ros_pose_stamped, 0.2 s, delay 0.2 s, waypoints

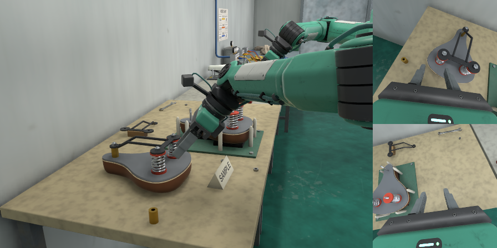R 514 -244 192, 61 1 -79, 2 -100 0, 46. L 574 379 125, 63 17 -76, 27 -96 0, 50. Base. Camera 283 1029 414, 37 -88 -31, -93 -38 -3
right_pose: {position: {x: 0.5136, y: -0.2438, z: 0.1921}, orientation: {x: -0.946, y: -0.009, z: -0.325, w: 0.002}}
right_gripper: {position: 0.0459}
left_pose: {position: {x: 0.5743, y: 0.3791, z: 0.1247}, orientation: {x: -0.930, y: -0.127, z: -0.343, w: 0.045}}
left_gripper: {position: 0.0498}
base: {forward: 0.0000, left: 0.0000, turn_left: 0.000}

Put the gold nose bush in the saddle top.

right_pose: {position: {x: 0.5130, y: -0.2443, z: 0.1912}, orientation: {x: -0.946, y: -0.016, z: -0.325, w: 0.003}}
left_pose: {position: {x: 0.5840, y: 0.4984, z: 0.0729}, orientation: {x: -0.916, y: -0.211, z: -0.333, w: 0.077}}
base: {forward: -0.0002, left: 0.0007, turn_left: 0.000}
